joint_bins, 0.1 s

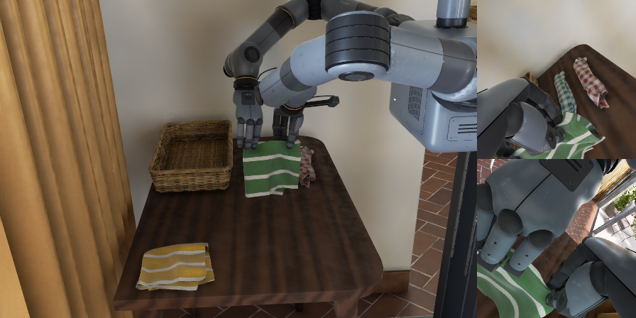R joints 98 73 -109 105 -46 43 111, 489 -97 185, 10 -8 -99, -4 100 -9, 0, tips 15 34 123, 24 49 124, 6 50 126, -13 48 121. L joints 102 51 -103 113 -70 23 161, 390 -98 182, 8 -7 -99, -5 100 -7, 0, tips 16 -42 122, 25 -59 124, 6 -59 125, -13 -56 122. Torso joints 614. Base. Camera 538 1063 648, -1 -92 -40, -100 3 -4

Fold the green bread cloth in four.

128 128 128 128 128 128 128 0 128 128 128 128 128 128 128 128 128 128 128 128 128 128 128 128 128 128 128 0 128 128 128 128 128 128 128 128 128 128 128 128 128 128 128 128
